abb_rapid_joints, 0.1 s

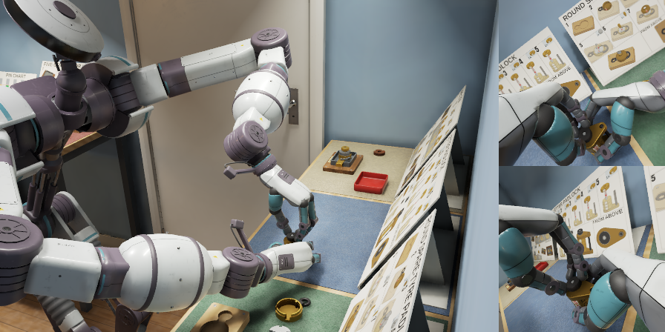R joints 114 35 -110 96 -4 13 152, 708 128 34, -40 78 -47, 88 47 3, 26, tips 21 33 153, 31 78 154, 5 82 154. L joints 138 44 -116 122 52 -71 95, 710 128 87, 4 2 -100, -99 -14 -4, 11, tips 12 -40 151, 34 -75 155, 8 -67 153. Torso joints 398. Camera 1203 -790 726, -51 76 -40, 84 54 -5
T_ROB_R: MoveAbsJ [114.2,34.8,-109.9,95.9,-4.0,12.7,151.7], vmax, fine, tool0;
T_ROB_R: g_MoveTo 25.8;
T_ROB_R: Set_thumb [21.0,33.5,152.6];
T_ROB_R: Set_index [31.0,77.6,154.1];
T_ROB_R: Set_middle [5.4,81.7,153.8];
T_ROB_L: MoveAbsJ [137.7,44.3,-116.4,121.6,51.9,-71.3,95.5], vmax, fine, tool0;
T_ROB_L: g_MoveTo 10.7;
T_ROB_L: Set_thumb [12.3,-40.1,150.7];
T_ROB_L: Set_index [34.4,-74.8,155.2];
T_ROB_L: Set_middle [8.4,-67.4,152.8];
Set_torso [397.5];

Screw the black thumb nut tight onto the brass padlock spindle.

T_ROB_R: MoveAbsJ [114.1,34.7,-109.8,95.6,-4.0,13.3,151.7], vmax, fine, tool0;
T_ROB_R: g_MoveTo 11.3;
T_ROB_R: Set_thumb [22.7,65.5,141.6];
T_ROB_R: Set_index [29.7,59.7,147.8];
T_ROB_R: Set_middle [6.2,71.3,150.9];
T_ROB_L: MoveAbsJ [137.7,44.3,-116.4,121.5,51.9,-71.1,95.1], vmax, fine, tool0;
T_ROB_L: g_MoveTo 0.2;
T_ROB_L: Set_thumb [17.9,-45.7,149.8];
T_ROB_L: Set_index [33.3,-69.4,153.6];
T_ROB_L: Set_middle [8.4,-66.5,152.6];
